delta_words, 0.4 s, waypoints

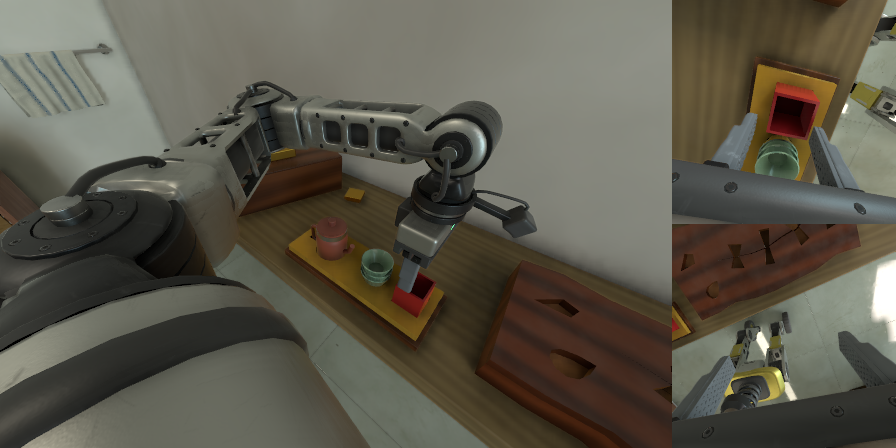R 372 23 -81, 0 100 0, 64 0 -77, 110. L 126 304 237, 0 100 0, -65 0 -76, 56. Base. Head 50 41. Camera 401, 0 66 75, 100 0 0

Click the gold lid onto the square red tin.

R right 0 L left 17 up 31 away 82 tipaway 1 ccw 5 tipleft 1 open 15 B500500500 E500499
